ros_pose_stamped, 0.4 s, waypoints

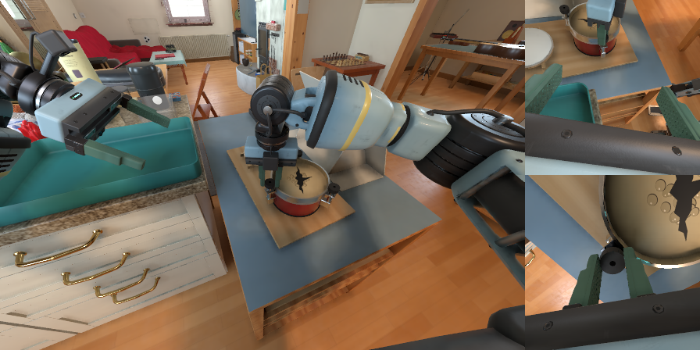R 537 -72 122, 0 0 -100, -20 -98 0, 27. L 527 157 274, -6 -83 -56, -99 13 -10, 110. Base. Head -7 44. Camera 221 -10 452, 72 -9 -69, -13 -99 0
right_pose: {position: {x: 0.5374, y: -0.0720, z: 0.1219}, orientation: {x: 0.995, y: -0.103, z: 0.001, w: 0.001}}
right_gripper: {position: 0.0267}
left_pose: {position: {x: 0.5267, y: 0.1567, z: 0.2745}, orientation: {x: 0.565, y: -0.680, z: 0.339, w: 0.323}}
left_gripper: {position: 0.1100}
base: {forward: 0.0000, left: 0.0000, turn_left: 0.000}
head: {pan: -0.131, tilt: 0.764}

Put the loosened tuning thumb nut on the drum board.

right_pose: {position: {x: 0.5372, y: -0.0727, z: 0.1220}, orientation: {x: 0.934, y: 0.357, z: 0.001, w: 0.001}}
right_gripper: {position: 0.0004}
left_pose: {position: {x: 0.5267, y: 0.1565, z: 0.2747}, orientation: {x: 0.565, y: -0.680, z: 0.339, w: 0.323}}
